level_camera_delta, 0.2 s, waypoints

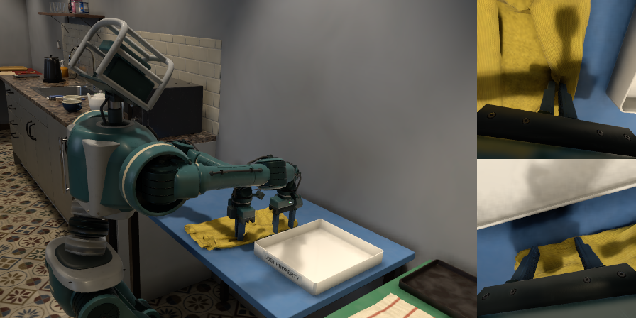R 196 691 1363, 0 100 1, -81 1 -59, 64. L 37 688 1274, -1 100 1, 46 1 -89, 8. Base. Camera 1507, 2 31 95, 100 -5 0

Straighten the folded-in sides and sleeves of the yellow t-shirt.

R500507500499500500501 L503500497500500500495 B500500500
